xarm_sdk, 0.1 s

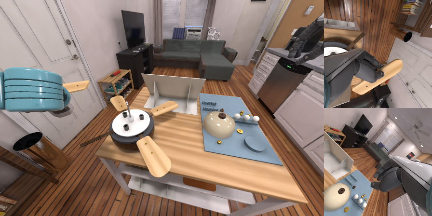R 507 -392 464, 34 -1 -94, 94 -5 34, 14, tips 15 32 125, 21 61 125, 4 62 125. L 485 355 352, 78 63 5, -4 -3 100, 0, tips 17 -40 123, 22 -55 124, 4 -54 121. Base. Head 0 39. Camera 173 -1 544, 78 0 -63, 0 -100 0
right.set_servo_cartesian([507.2, -392.3, 464.2, 160.2, -0.2, 87.3])
right.set_gripper_position(127)
right.move_thumb(15.1, 32.0, 124.7)
right.move_index(20.8, 61.0, 125.2)
right.move_middle(4.3, 61.6, 125.0)
left.set_servo_cartesian([484.5, 355.2, 351.6, 87.1, -0.1, 128.8])
left.set_gripper_position(0)
left.move_thumb(16.9, -40.1, 122.6)
left.move_index(21.9, -55.3, 123.6)
left.move_middle(3.5, -53.9, 121.2)
base.move(0.0, 0.0, 0.0)
head.move(0.0, 39.0)

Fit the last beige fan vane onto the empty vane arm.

right.set_servo_cartesian([507.2, -391.7, 464.8, 160.1, -0.1, 87.2])
right.set_gripper_position(125)
right.move_thumb(15.6, 31.9, 124.7)
right.move_index(20.9, 60.8, 125.0)
right.move_middle(4.3, 61.7, 125.0)
left.set_servo_cartesian([485.0, 355.6, 351.5, 87.2, -0.1, 128.9])
left.move_thumb(18.2, -55.8, 116.0)
left.move_index(20.9, -46.6, 119.9)
left.move_middle(4.3, -47.4, 117.7)
base.move(13.0, -46.3, 4.9)
head.move(-0.1, 39.1)
